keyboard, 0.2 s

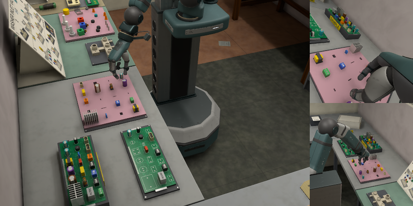R -142 814 1078, 9 99 -13, -74 -2 -67, 13, tips 15 27 124, 16 67 125, 7 43 74. Base. Camera 909, 0 67 74, 100 0 0

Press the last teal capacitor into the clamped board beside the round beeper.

> a9 f3 w48 i1 e2 j1
